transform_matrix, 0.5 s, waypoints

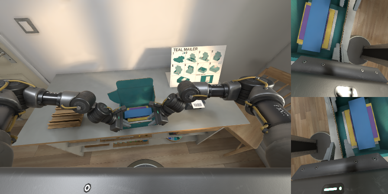R 393 -26 73, -7 55 -83, 99 13 0, 30. L 377 102 59, 8 -54 -84, -99 -14 0, 3. Base. Head 0 53. Camera 124 1 664, 61 0 -79, 0 -100 0
right matrix: -0.112 0.991 -0.071 0.393 0.827 0.132 0.546 -0.026 0.550 0.003 -0.835 0.073; gripper: 0.030
left matrix: 0.117 -0.990 0.077 0.377 -0.830 -0.139 -0.540 0.102 0.545 -0.001 -0.838 0.059; gripper: 0.003
base: 0.000 0.000 0.000
head: 0.002 0.919

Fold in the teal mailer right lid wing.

right matrix: -0.113 0.991 -0.070 0.394 0.826 0.133 0.548 -0.026 0.552 0.004 -0.834 0.059
left matrix: 0.117 -0.990 0.075 0.377 -0.832 -0.139 -0.538 0.102 0.543 0.001 -0.840 0.055; gripper: 0.000
base: 0.000 0.000 0.001
